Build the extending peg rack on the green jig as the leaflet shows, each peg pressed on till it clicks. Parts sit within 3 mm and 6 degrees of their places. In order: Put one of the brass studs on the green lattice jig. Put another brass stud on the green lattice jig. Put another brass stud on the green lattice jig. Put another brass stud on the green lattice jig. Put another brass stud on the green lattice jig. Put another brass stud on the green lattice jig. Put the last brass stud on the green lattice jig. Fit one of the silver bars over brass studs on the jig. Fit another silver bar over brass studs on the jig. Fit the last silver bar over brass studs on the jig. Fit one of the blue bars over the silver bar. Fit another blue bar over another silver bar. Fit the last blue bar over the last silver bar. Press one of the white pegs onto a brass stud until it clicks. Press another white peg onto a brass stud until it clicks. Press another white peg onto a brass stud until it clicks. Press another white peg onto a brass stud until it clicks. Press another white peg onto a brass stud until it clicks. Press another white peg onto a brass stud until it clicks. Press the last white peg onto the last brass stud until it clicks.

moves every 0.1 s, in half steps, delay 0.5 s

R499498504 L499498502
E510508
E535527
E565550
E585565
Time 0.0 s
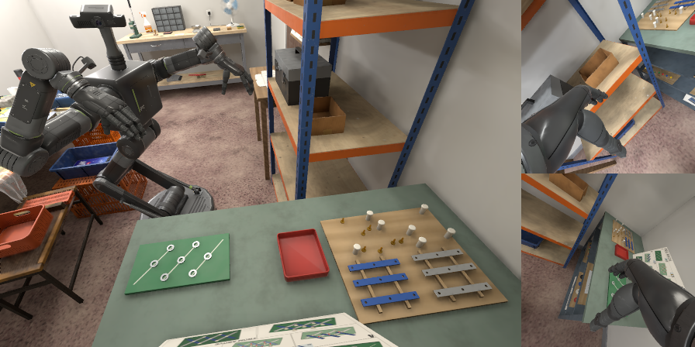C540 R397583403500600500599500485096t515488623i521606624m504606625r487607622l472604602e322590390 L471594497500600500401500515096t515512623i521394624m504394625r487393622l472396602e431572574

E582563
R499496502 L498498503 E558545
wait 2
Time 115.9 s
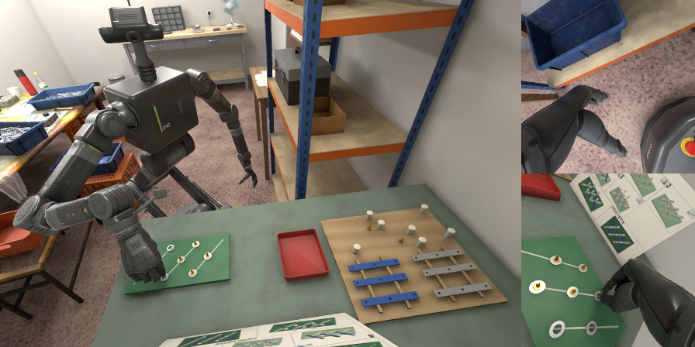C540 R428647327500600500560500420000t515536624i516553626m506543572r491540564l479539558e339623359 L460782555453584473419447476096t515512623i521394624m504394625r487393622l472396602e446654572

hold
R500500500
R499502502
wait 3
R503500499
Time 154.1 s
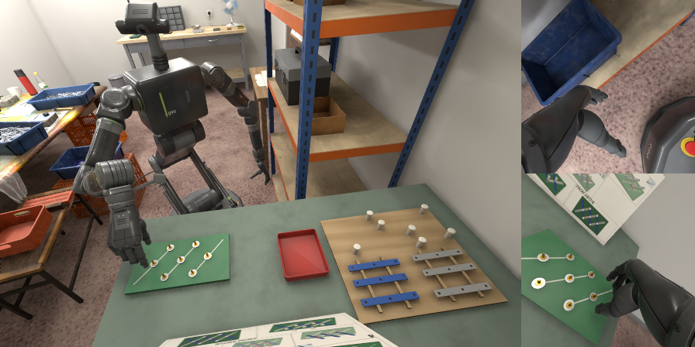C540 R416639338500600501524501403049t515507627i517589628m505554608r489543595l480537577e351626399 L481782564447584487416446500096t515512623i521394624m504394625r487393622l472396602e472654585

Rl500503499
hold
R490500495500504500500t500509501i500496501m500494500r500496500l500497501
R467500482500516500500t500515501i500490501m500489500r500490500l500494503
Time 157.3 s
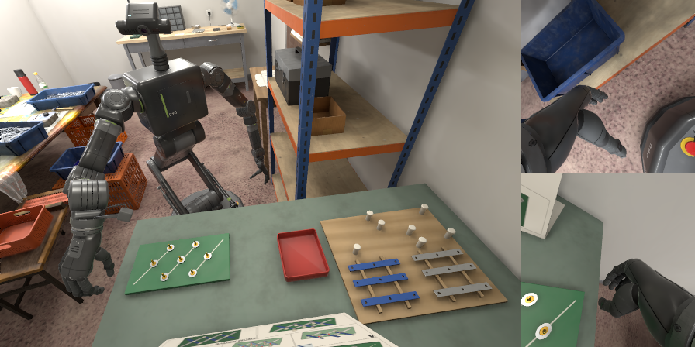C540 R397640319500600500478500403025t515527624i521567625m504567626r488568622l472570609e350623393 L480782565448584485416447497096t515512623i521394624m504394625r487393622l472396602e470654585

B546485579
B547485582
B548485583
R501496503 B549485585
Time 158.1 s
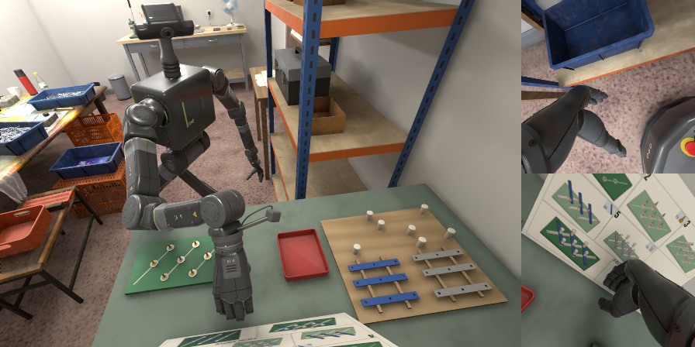C540 R493640307500600500518500402025t515527624i521567625m504567626r488568622l472570609e415623359 L472782567458584466424447464096t515512623i521394624m504394625r487393622l472396602e456654582

B540487570
B537488565
B533489556
B528490549
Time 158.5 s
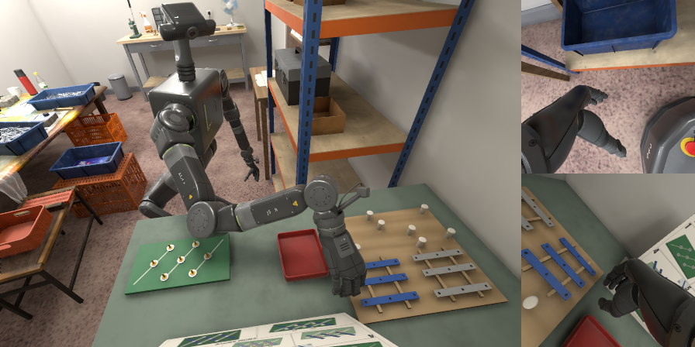C540 R550640320500600500541500409025t515527624i521567625m504567626r488568622l472570609e462623351 L467782567467584457435447446096t515512623i521394624m504394625r487393622l472396602e448654577

B522492540
B517494531
B512495521
B506497511
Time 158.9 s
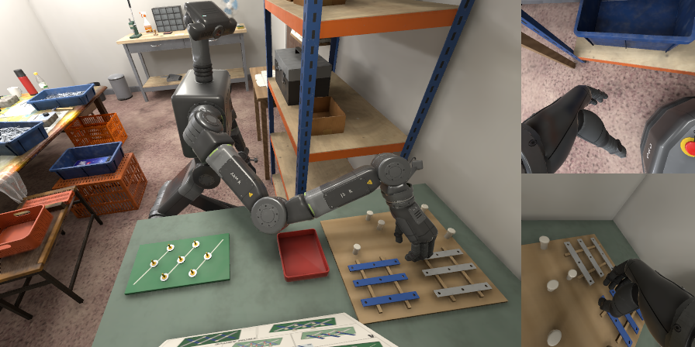C540 R594640341500600500558501419025t515527624i521567625m504567626r488568622l472570609e503623353 L463782566476584451447447434096t515512623i521394624m504394625r487393622l472396602e442654572

hold
hold
hold
hold
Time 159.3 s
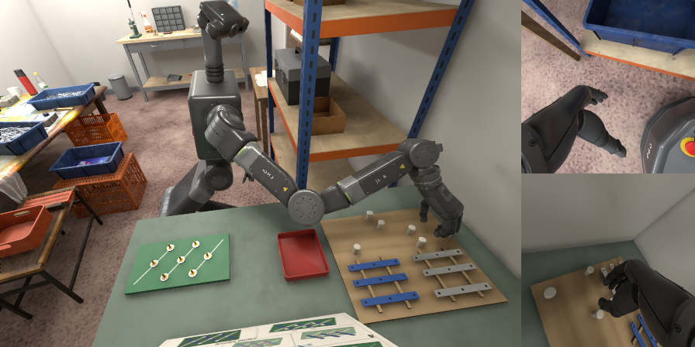C540 R616640355500600500567500426025t515527624i521567625m504567626r488568622l472570609e526623359 L461782565482584449454446429096t515512623i521394624m504394625r487393622l472396602e439654568

hold
R502500474500514500500
R502500444500528500500
R504502421500538500500
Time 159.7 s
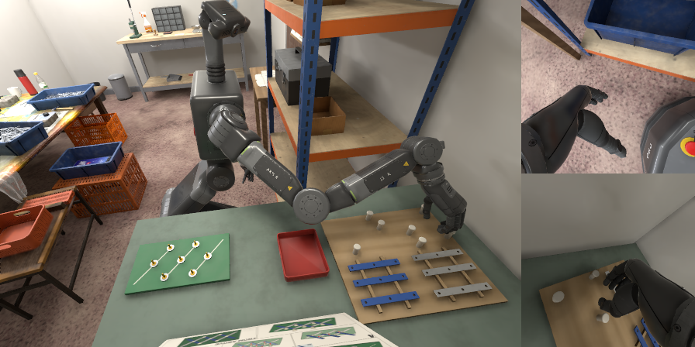C540 R617640357500600500568500426025t515527624i521567625m504567626r488568622l472570609e530623360 L461782564483584448455447428096t515512623i521394624m504394625r487393622l472396602e439654567

R505502416500542500500
R504502414500542500500
R504502417500542500500
R502502427498536501500
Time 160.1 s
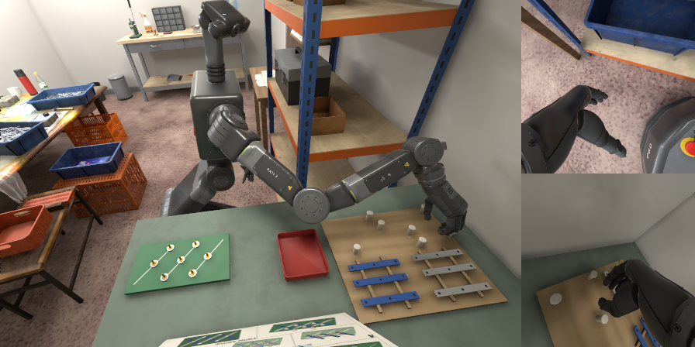C540 R618640356500600500566500425025t515527624i521567625m504567626r488568622l472570609e530623360 L461782564483584448455446428096t515512623i521394624m504394625r487393622l472396602e439654567

R503500442497530499500
R502498465497518499500
R501498486
hold
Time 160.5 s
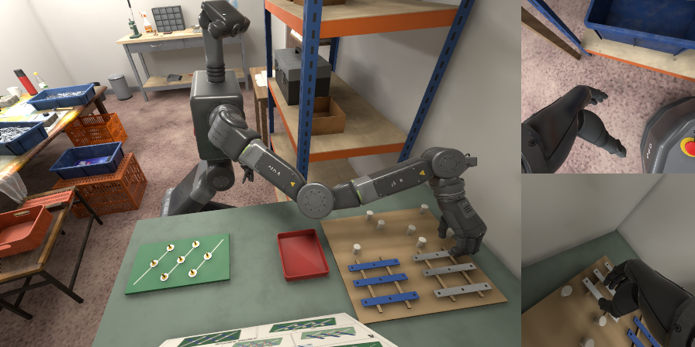C540 R618641338500600501541501409025t515527624i521567625m504567626r488568622l472570609e533619361 L461782564483584448455446428096t515512623i521394624m504394625r487393622l472396602e439654567

hold
hold
hold
R493520499500502500500
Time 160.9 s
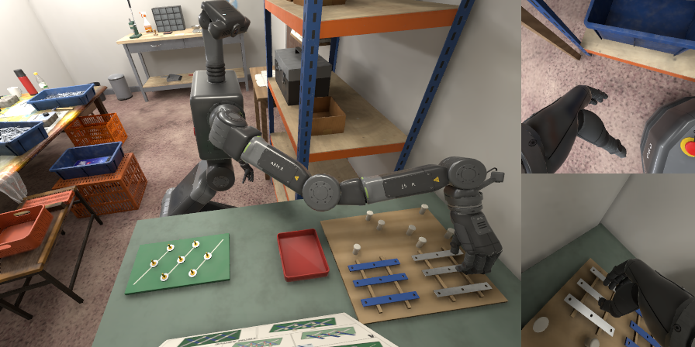C540 R619641328499600501525501403025t515527624i521567625m504567626r488568622l472570609e537613363 L461782564483584448455447428096t515512623i521394624m504394625r487393622l472396602e439654567

R486540499
R487554498500502500500
R493548499
R498538501
R499528503
R501514502
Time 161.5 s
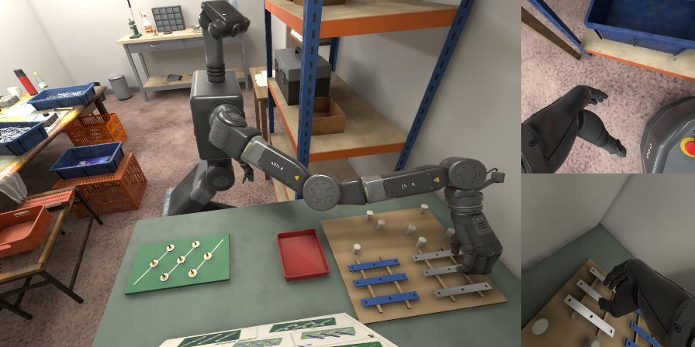C540 R619642328500600500525500403025t515527624i521567625m504567626r488568622l472570609e537614363 L461782564483584448455446428096t515512623i521394624m504394625r487393622l472396602e439654567

hold
R500500500
hold
Rm500500499
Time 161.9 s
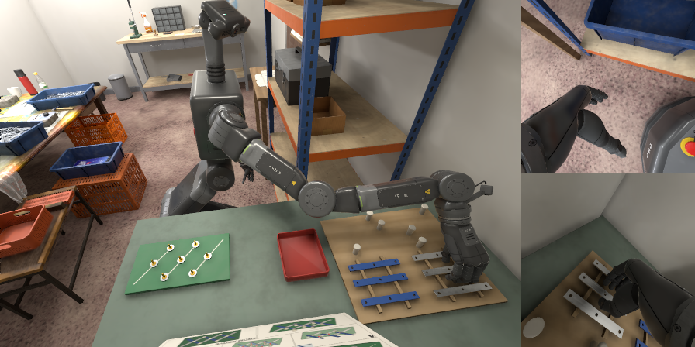C540 R617652328500600500524500403025t515527624i521567625m504567626r488568622l472570609e534619362 L461782564483584448455447428096t515512623i521394624m504394625r487393622l472396602e439654567

Rt500505500i500496500m500494500r500495500l500495500
Rm500495500
Rt500506500i500495500m500495500r500495500l500494500
Rt500505500i500495500m500494500r500495500l500494500
Rt500505500i500495500r500495500l500494500
Rt500506500i500495500m500495500r500494500l500494500
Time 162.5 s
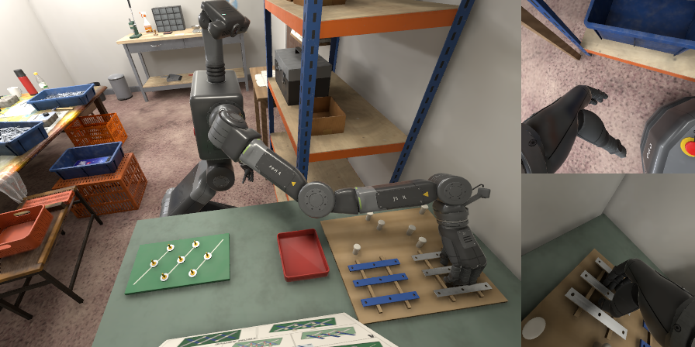C540 R617654328500600500524500403025t515527624i521567625m504566625r488568622l472570609e534620363 L461782564483584448455447428096t515512623i521394624m504394625r487393622l472396602e439654567

Rt500504499i500499500m500499499r500494500l500495500
Rt501508497i500497498m500498498
R500498500t501509497
R500492500t500510497i500495499m500496499l501498500
